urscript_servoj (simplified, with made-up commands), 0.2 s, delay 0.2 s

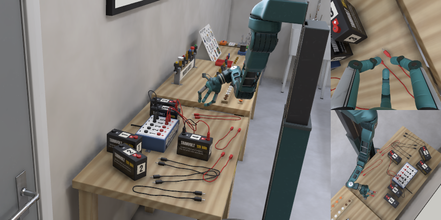R joints 73 26 72 65 -101 82, 361 -379 93, 43 5 -90, -75 -53 -39, 26, tips 0 -21 152, 18 11 153, -19 11 152. Torso joints 726. Base. Camera 19 1632 888, 25 -89 -39, -95 -30 6
servoj([1.2784, 0.4607, 1.2531, 1.1292, -1.7632, 1.4225])
rq_move(210)
set_thumb([0.000, -0.021, 0.152])
set_index([0.018, 0.011, 0.153])
set_middle([-0.019, 0.011, 0.152])
set_torso([0.726])
set_base([0.000, 0.000, 0.0000])

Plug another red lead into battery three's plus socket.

servoj([1.2786, 0.4617, 1.2820, 1.1345, -1.7754, 1.4495])
set_thumb([0.000, -0.021, 0.153])
set_index([0.019, 0.011, 0.153])
set_torso([0.683])
set_base([0.000, 0.000, 0.0001])
